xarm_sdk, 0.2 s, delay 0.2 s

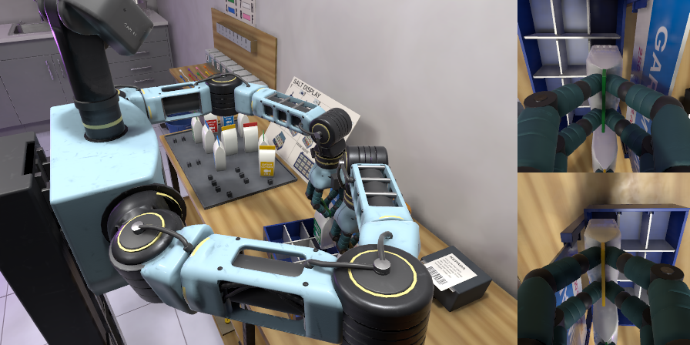R 461 -202 207, 6 0 -100, -97 22 -5, 0, tips 19 -7 130, 19 6 130, -19 6 130, -19 -7 130. L 489 -64 208, 6 -2 -100, 97 -21 6, 0, tips 19 6 130, 19 -6 131, -19 -6 131, -19 6 131. Base. Camera 61 -577 768, 35 74 -57, 90 -44 -1
right.set_servo_cartesian([460.5, -201.6, 207.2, -176.9, 0.6, -102.8])
right.set_gripper_position(0)
right.move_thumb(18.6, -6.7, 129.7)
right.move_index(18.6, 5.8, 130.3)
right.move_middle(-18.6, 5.7, 130.5)
right.move_ring(-18.6, -6.6, 130.2)
left.set_servo_cartesian([488.8, -64.3, 208.0, 176.5, 0.2, 77.6])
left.set_gripper_position(0)
left.move_thumb(18.6, 6.3, 129.8)
left.move_index(18.6, -6.1, 130.6)
left.move_middle(-18.6, -6.2, 130.7)
left.move_ring(-18.6, 6.2, 130.7)
base.move(0.0, 0.0, 0.0)

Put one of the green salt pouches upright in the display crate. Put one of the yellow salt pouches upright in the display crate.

right.set_servo_cartesian([458.3, -200.8, 199.0, -176.5, 0.6, -102.8])
right.move_thumb(18.4, 13.4, 118.5)
right.move_index(17.6, -27.2, 105.3)
right.move_middle(-19.6, -28.3, 103.4)
right.move_ring(-19.6, 27.3, 103.3)
left.set_servo_cartesian([487.6, -63.9, 199.3, 176.1, 0.3, 77.6])
left.move_thumb(18.6, -13.8, 117.8)
left.move_index(18.6, 28.8, 103.6)
left.move_middle(-18.6, 29.2, 103.3)
left.move_ring(-18.6, -28.8, 103.7)
